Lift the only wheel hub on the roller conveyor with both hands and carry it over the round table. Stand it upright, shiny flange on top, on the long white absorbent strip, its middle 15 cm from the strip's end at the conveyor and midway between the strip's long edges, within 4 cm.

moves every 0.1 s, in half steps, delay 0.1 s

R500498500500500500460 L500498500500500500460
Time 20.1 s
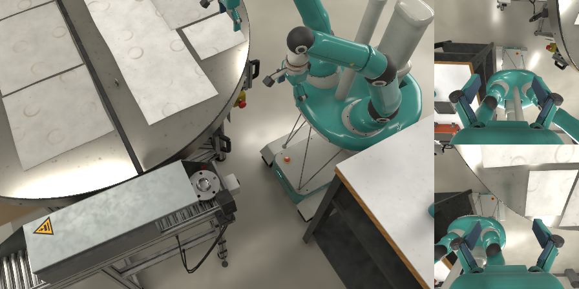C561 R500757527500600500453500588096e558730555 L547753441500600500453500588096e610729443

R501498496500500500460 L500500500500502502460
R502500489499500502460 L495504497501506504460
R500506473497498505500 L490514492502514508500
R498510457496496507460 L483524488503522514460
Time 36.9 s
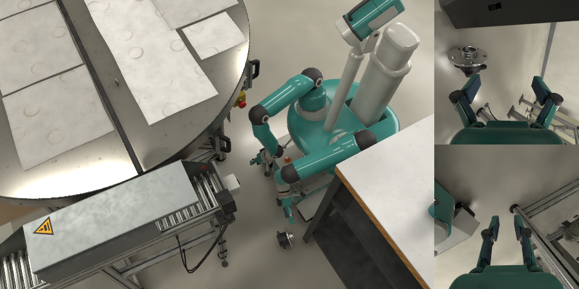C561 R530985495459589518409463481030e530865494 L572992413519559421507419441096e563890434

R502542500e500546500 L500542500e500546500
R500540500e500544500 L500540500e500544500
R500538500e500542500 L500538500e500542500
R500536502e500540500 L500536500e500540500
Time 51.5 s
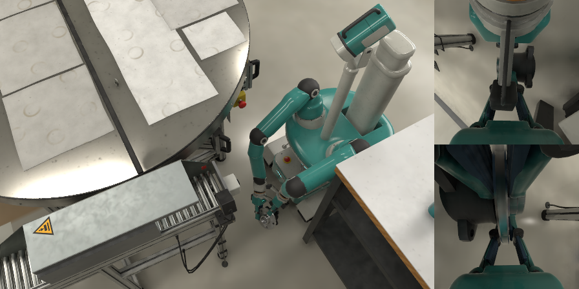C561 R534999432497575434433450445008e533916497 L550999431460586469567551555008e568892419

R506482501500502498500 L509472502498502499500
R514466499497504495500 L517458502497504495500
R524450496496506491500 L525442502496506491500
R530442497495508487500 L529436501497508488500
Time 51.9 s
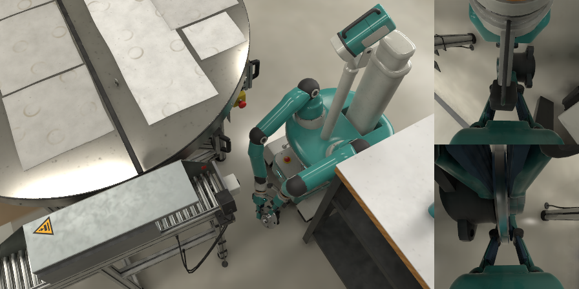C561 R537999432498574433430452448008e532911496 L553999431463587468570549552008e568886419

R526446498495508489500 L525440502498506490500
R517458496494506491500 L519454504496504493500
R510474498 L513474503
L507484502
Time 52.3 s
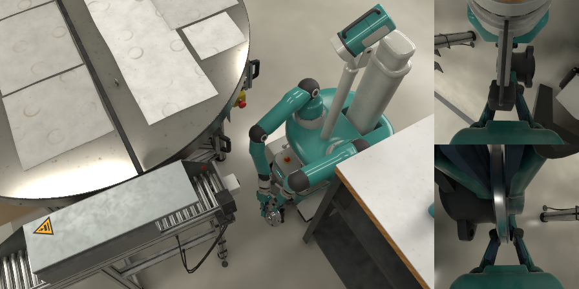C561 R542999432500573432425455451008e531905494 L556994431467589468575546548008e569878419

R497490497
hold
hold
R498486499 L503486503
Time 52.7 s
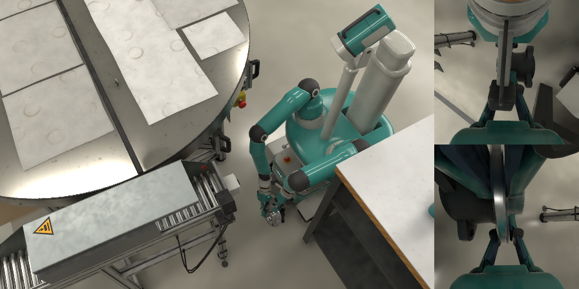C561 R542999432500573432426454451008e532905494 L556994430467589468574546548008e569877419

R498480499e499488502 L503480503e502480500
R498474499e499482502 L503474503e502474500
R498468499e499476502 L503468503e502468500
R498458500e497466503 L503462503e502462501
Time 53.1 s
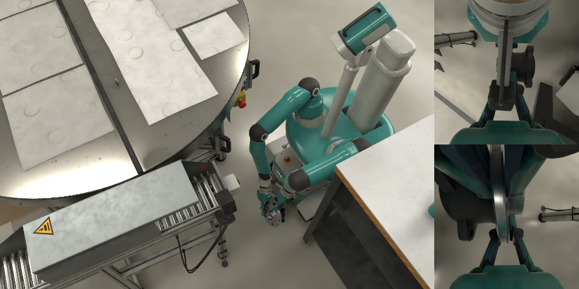C561 R542999432500573432426454451008e532903494 L556992430467589468575546548008e569875419

R498450499e497458503 L503454503e502454501
R498446499e497454503 L503450503500500498500e502450501
R498440500e495448503 L503446503e502444501
R498442500e495450503 L503446503e502446501
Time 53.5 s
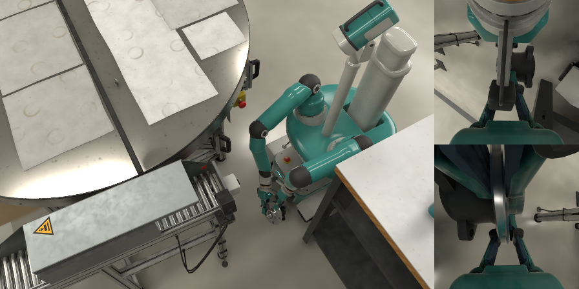C561 R542999432500573432426454451008e531895494 L556983430466589468575546548008e569868419

R500448498e497458503 L505454503e500454500
R498448500e497456503 L505452503e500452500
R498446500e497454503 L503452503e500452500
R498444500e497452503 L503450503e500448502
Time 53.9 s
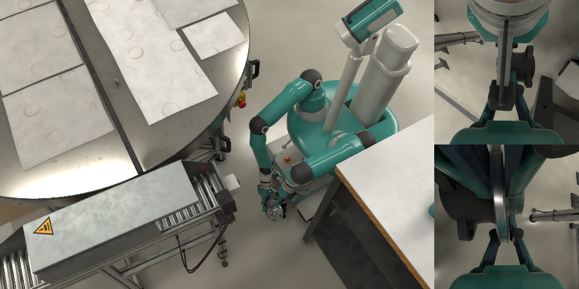C561 R542995432500573432426454451008e531885494 L556974431466588468574546548008e569858419

R500448500e497456503 L503454503e500454502
R498448500e497456503 L503454503e500452502
R498450499e497458503 L503454503e502454500
R498450499e497458503 L503456503e502456500
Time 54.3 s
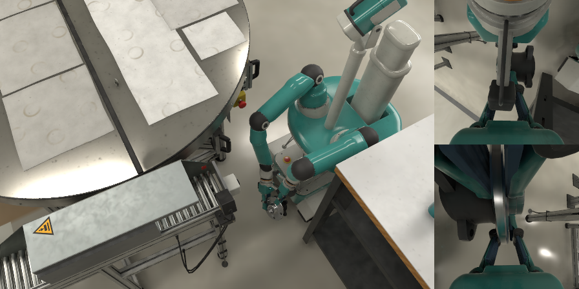C561 R542986432500573432426454451008e531876494 L556965431466588468574546548008e569849420

R500450500e497458503 L505456503e502456500
R500454500e497462503 L505458503e502458500
R498452500e497460503 L503458503e502456500
R498454500e497462505 L503458503e500458500
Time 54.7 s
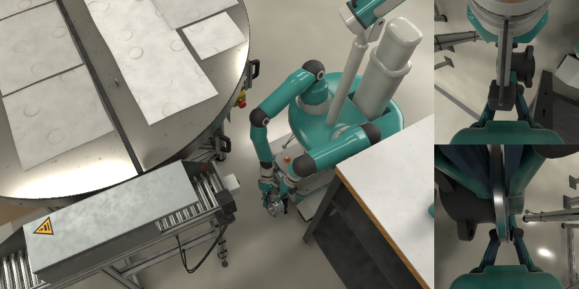C561 R542978432500573432426454451008e531868494 L556957430466589468574546548008e569841420

R498448500e497456503 L503452503e500452500
R498444500e497452503 L503448503e502448500
R498444500e497452503 L503448503e502448500
R500444500e497452503 L505448503e502448500
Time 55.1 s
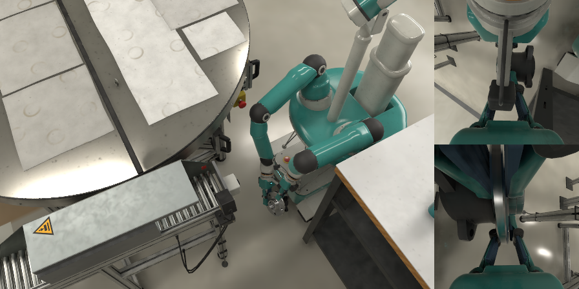C561 R542969432500573432426454451008e531860494 L556948431466588468574546548008e569833420

R500446500e497454503 L505450503e502450500
R500446500e497454503 L503452503e502450500
R498448500e497456503 L503452503e500452502
R498448500e497456503 L503452503e500452502
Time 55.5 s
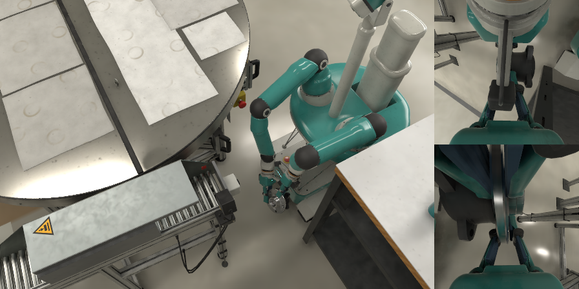C561 R542960432500573432426454451008e531851494 L556939430466589468574546548008e569824420

R498448500e497456503 L503454503e502454500
R500448500e497456503 L505454503e502454500
R500448500e497456503 L505454503e502454500
R500450500e497458503 L503454503e500454500
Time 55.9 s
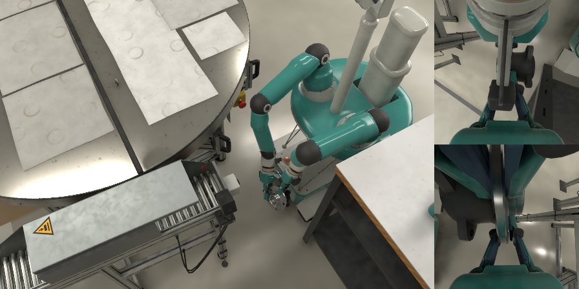C561 R542952432500573432426454451008e531842494 L556931430466589468574546548008e569815420

R498446500e497454503 L503452503e500452500
R498444500e497452503 L503450503e502450500
R500444500e497452503 L505450503e502448500
R500448500e497456503 L505454503e502454500
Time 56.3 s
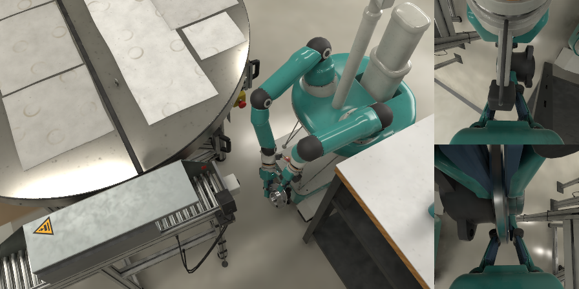C561 R542943432500573432426454451008e531833494 L556922430466588468574546548008e569806419

R500446500e497454503 L503450503e500450502
R500444500e495452503 L503448503e500448502
R500446500e497454503 L503450505e502450501
R500450500e497458503 L505456505e502454500
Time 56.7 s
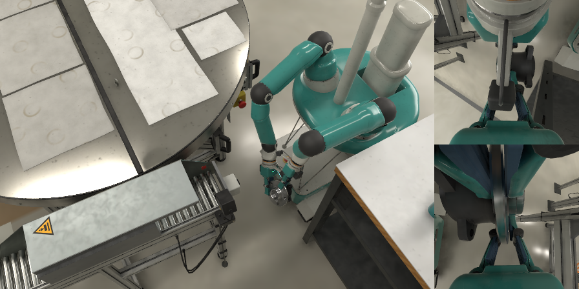C561 R542934432500573432426454451008e531824494 L556913430466588468574546548008e569797420

R498454500e497462503 L503460503e502460500
R498454500e497462503 L503458503e502458500
R500452500e497460503 L505458505e500458500
R500450500e497458503 L505454505e500454500
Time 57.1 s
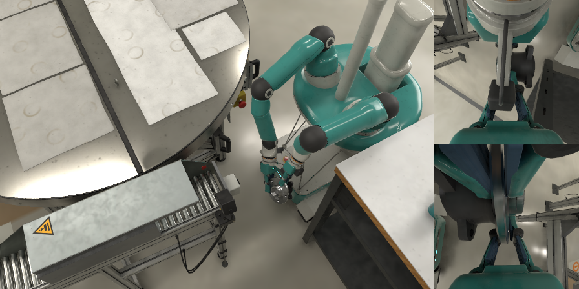C561 R542926432500573432426454451008e531817494 L556905430466588468574546548008e569789420

R500448500e497456503 L505454505e500454500
R498450500e497458503 L503456503e502454500
R500456500e497464503 L503462505e500460500
R500462500e499470504 L503468505e500468498
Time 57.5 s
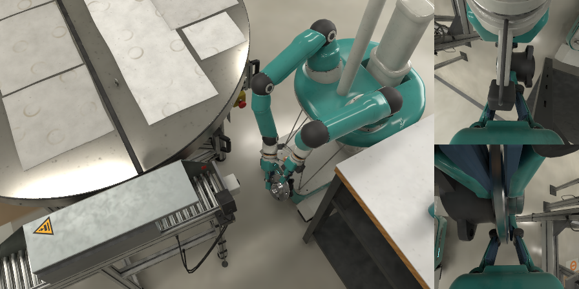C561 R542918432500573432426454451008e531808494 L556897430466588468574546548008e569781419

R500470500 L505474505
R500476500e497484503 L505482505e502480500
hold
L503488503
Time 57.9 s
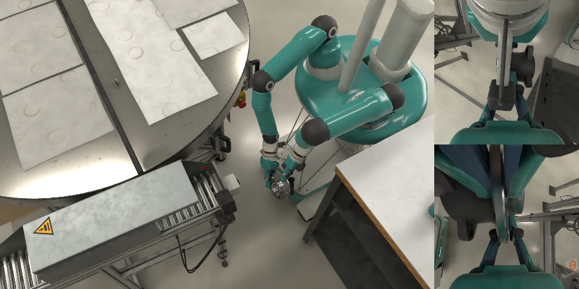C561 R542915432500573432426454451008e531805494 L556894430466588468574546549008e569778419

hold
hold
R499484502 L501486504500502498500
R495480505498506499500 L497478505500504500500
R490470509498510500500 L491468504499510502500
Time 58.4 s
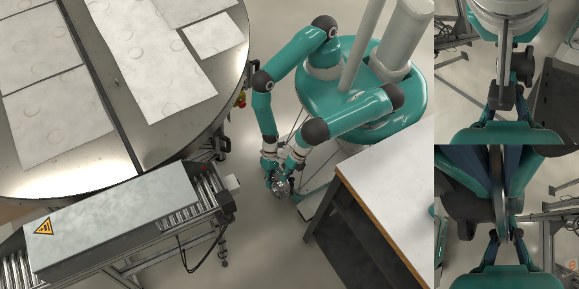C561 R542915432500573432426454451008e531804494 L556894430466588468575546548008e569777420

R486462510497514503500 L487458505497514505500
R480450511495518505500 L481446507496518507500
R475442516496524507500 L475436508494522510500
R469430518494526508500 L469426508495526512500
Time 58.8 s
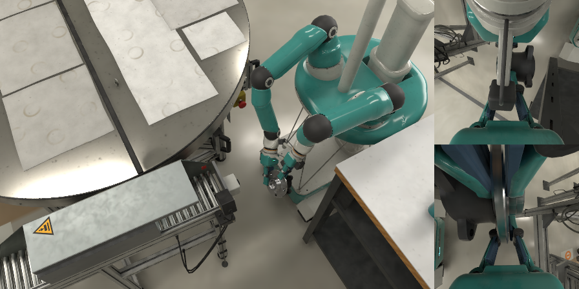C561 R538908434491572431423451459008e530798494 L553888431461587470577549540008e570772420

R467424518496528507500 L469420508497528511500
R469418518496528507500 L468414506497528511500
R471414517496528507500 L469410508497528511500
R473408517497526505500 L471404507498524509500
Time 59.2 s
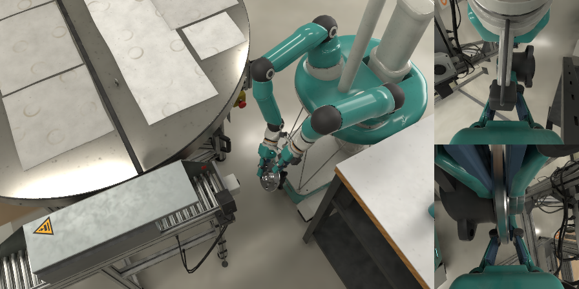C561 R531894437472569433420445477008e530785494 L546874432450583477580555523008e575758420

R477404516499522502500 L473398507499522504500
R486400512498514499500 L481392507499514502500
R494398508499506496500 L487390505500508498500
R496398507501500496500 L492388508502500500500
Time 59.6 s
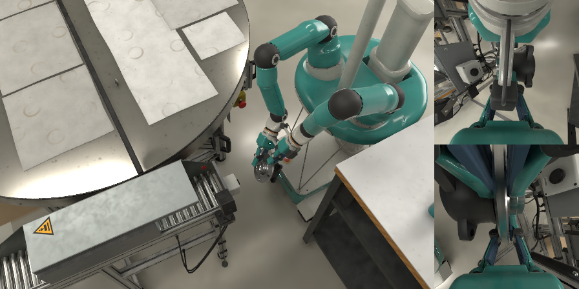C561 R525875440461568438418443489008e533767495 L540855433446582484582556510008e587739422

R494396508502496500500 L492390508503496503500
R484400510502500508500 L488398511503500512500
R474404512502506516500 L482408511503506520500
R467414516501510522500 L478418510502512526500
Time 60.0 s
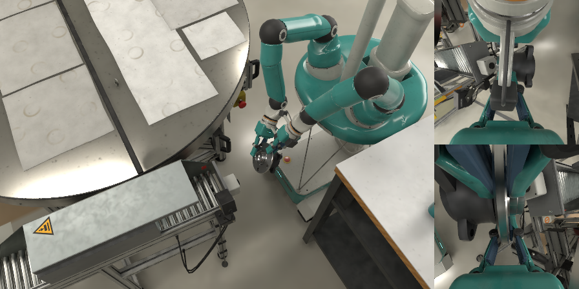C561 R523854442461569439419443488008e538747504 L537835435445582486582556512008e602724428

R463418517500514527500 L473426509503514528500
R463422517500516527500 L471432507503516528500
R463424515500516527500 L470434505503516530500
R463428517501516529500 L468438506501516531500
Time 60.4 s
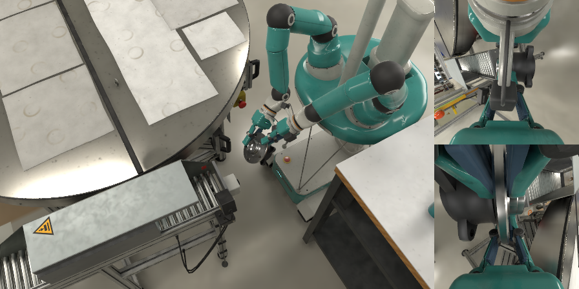C561 R514838446443562445429430494008e544736509 L531821436430571494571570506008e611720428

R461430518501516529500 L467442508501516531500
R461430518501516529500 L465442507501516531500
R461430516501516529500 L464444505501516531500
R460430514501516531500 L464446505499516531500
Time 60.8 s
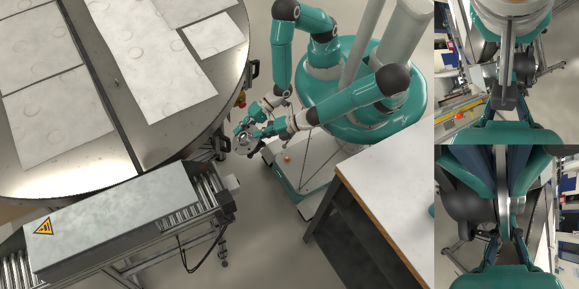C561 R505824449426550454444417500008e548732511 L524811437417555505556583500008e613720426

R458430514501514531500 L460446506499516531500
R456430515501514531500 L456446507499514531500
R454428513502512533500 L454446505502512533500
R449428510502510533500 L450446504502510533500
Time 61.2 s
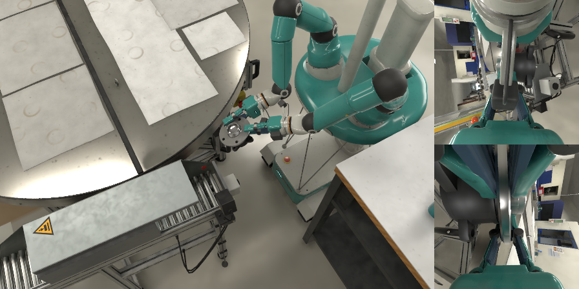C561 R495811452413534464463407504008e549730512 L514802438409537516537593496008e610722423

R445430509501506531500 L446448505502508533500
R436434516503504528500 L438452515501504531500
R430442525502502526500 L432458527501502529500
R428454542503502522500 L426468543501502522500
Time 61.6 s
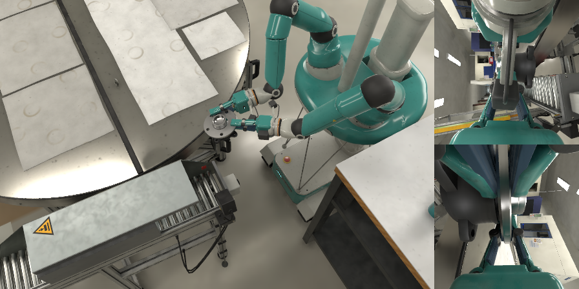C561 R482798455406516470483402503008e545731515 L502794439404517523517598497008e602727422

R430470558504504517500 L427480557502504518500
R437482569503508514500 L430488567501508514500
R442490576500512510500 L435494571500510510500
R447496579502512508500 L437498573500512508500
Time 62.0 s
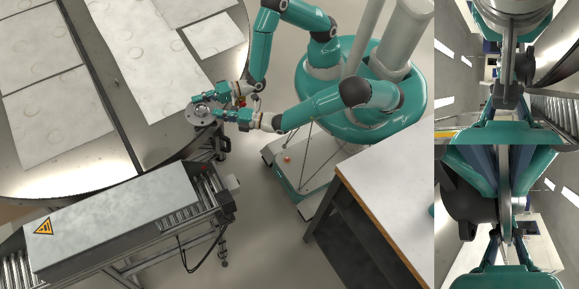C561 R466794466404506474494400501008e538733524 L485792450404506527506600500008e589734427

R450500582501514506500 L440502576500514508500
R452502584501516506500 L443504578499514506500
R454504583501516506500 L445504577498514507500
R456504583501518506500 L445504577498516507500
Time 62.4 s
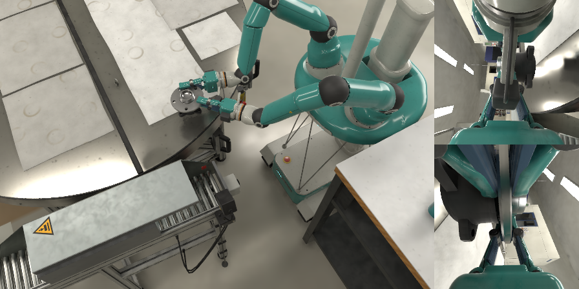C561 R453796484401503484497400500008e533736532 L471795466407503537504600501008e577743435

R459506584501518504500 L445506579499516506500
R461506584501518504500 L447506579499516506500
R463506583499518504500 L449506578499516506500
R467504574499518504500 L455504571499516506500
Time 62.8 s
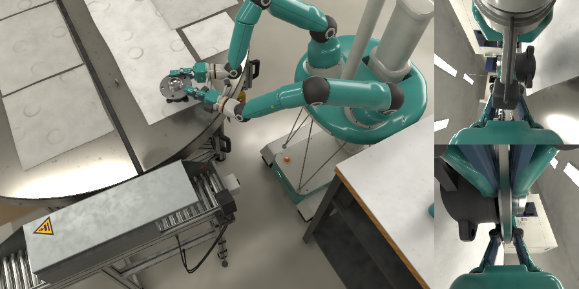C561 R443800502400502496498400499008e528740539 L458799482412502548502600501008e567755444

R472502562501516504500 L463502558499514504500
R481502548501512504500 L472500546499510504500
R487502538501510504500 L480500538499508506500
R492502525501508504500 L488502526
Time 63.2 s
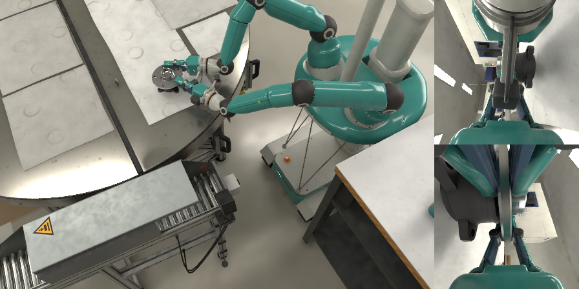C561 R436803517400502507498400499008e525744544 L448803495418501558502600501008e560769452

R497502513 L494502516499502504500
R501502504 L499500506499502504500
R504500499 L503498503
R506498499 L504496501
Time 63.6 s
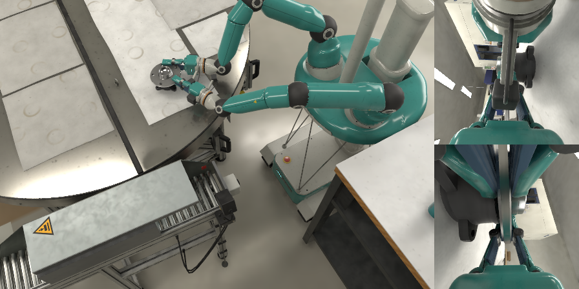C561 R434807521401502511498400499008e522748544 L446806498420501560502600501008e558776455

R506498499 L504496501
R506498499 L504496501
R504500499500500502500 L502498501
R503500497
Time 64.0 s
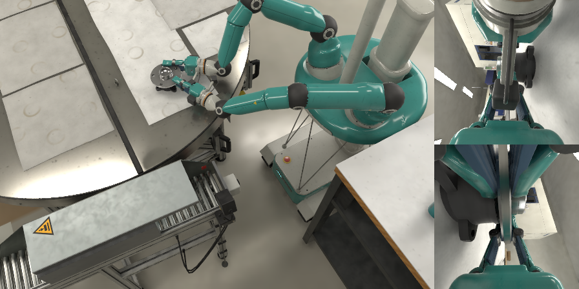C561 R434808521401500511500400500008e522749544 L446807499420500560500600500008e558777455

hold
hold
R503504497502500500518 L502504501502500500518
hold
hold
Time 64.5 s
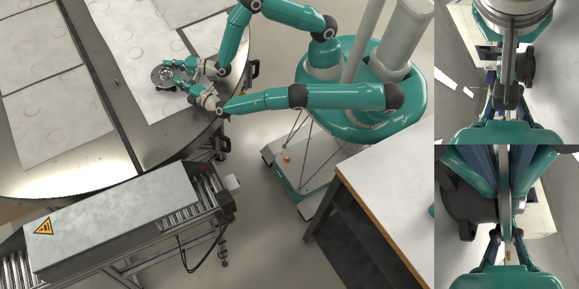C561 R434808521401499511501400500008e521749544 L446807498420499560500600501008e558778455

R502502500500500498500
hold
R502498501
R506496507 L507498496
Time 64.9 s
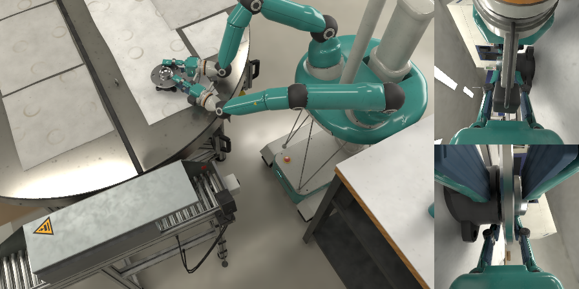C561 R434808520401500511500400499026e521749544 L446808499420499560500600501026e558779456

R508494517 L514494490
R513492528 L524490482
R517492537 L533492475
R526488539 L540490472
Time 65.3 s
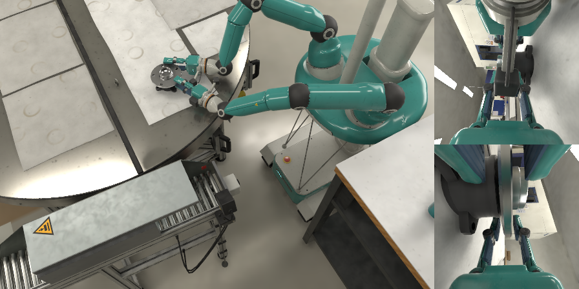C561 R435808523401500511500400499026e522748546 L449808497420499560500600501026e559775453

R534480537 L544482471
R541464531500500500540 L546466468500500500540
R545450524500500500540 L546448468500500500540
R547438517500500500540 L544436471498502500540
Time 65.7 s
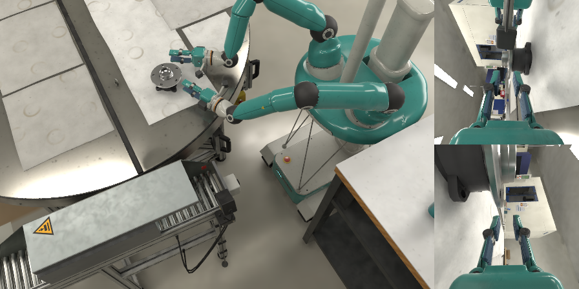C561 R442804531401500511500400499026e526742552 L457804490420499559500600502026e563763446

R544430512500500500540 L538430472500502500540
R537434507500502500540 L532434478500500500540
R530444505500502500538 L525444484500500500540
R521460503 L518458489500500500538
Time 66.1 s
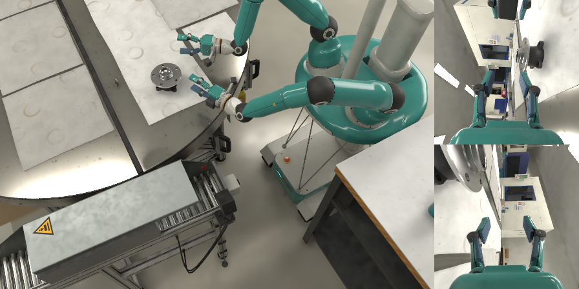C561 R451791534401500511499400499072e537730556 L466791484420499559500600501059e570749441

R513474501 L511474493
R506484499 L505484497
hold
hold
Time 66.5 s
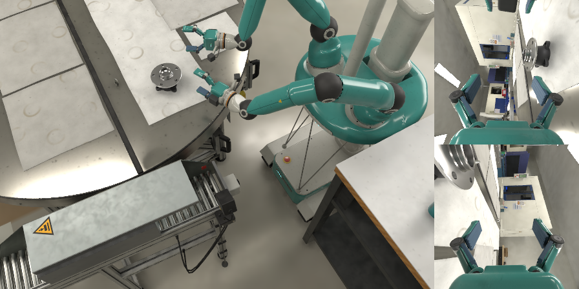C561 R454785534401500511499400499096e542726557 L468785482420499559500600501096e574745439

hold
hold
hold
hold
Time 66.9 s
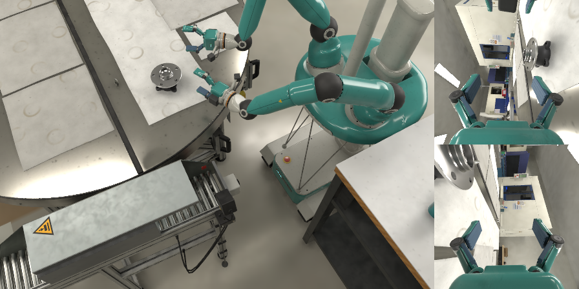C561 R454785534401500511499400499096e542726557 L468785482420499559500600501096e574745439

hold
hold
hold
hold
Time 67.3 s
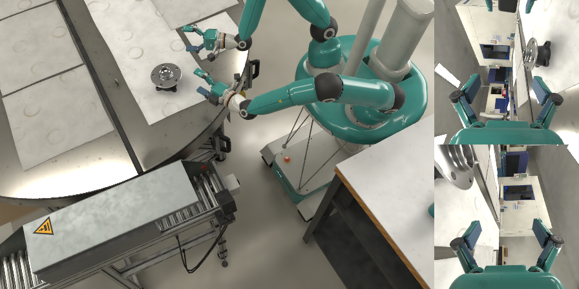C561 R454785534401500511500400499096e542726557 L468785482420499559500600501096e574745439

done
